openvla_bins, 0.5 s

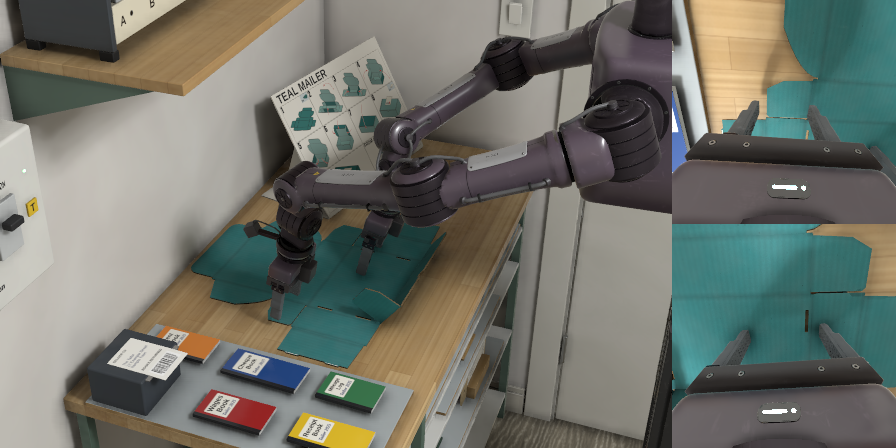R 72 65 2140, -23 78 58, 34 -50 80, 100. L -97 147 1969, -15 77 62, 42 -52 75, 70. Base. Camera 1199, -1 -85 -53

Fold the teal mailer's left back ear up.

128 128 128 128 128 128 232 127 142 139 130 125 127 162 128 128 128
